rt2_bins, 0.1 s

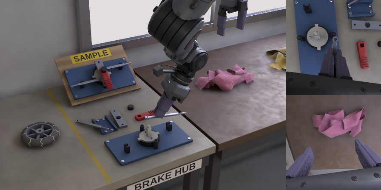R 553 -26 237, 0 0 -100, 28 -96 0, 94. L 354 342 79, 8 47 -88, 99 -17 0, 8. Base. Camera -606 781 759, 80 -32 -50, -37 -93 0

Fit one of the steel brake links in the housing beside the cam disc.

0 128 128 128 128 128 128 0 124 132 126 128 128 143 255 128 128 128
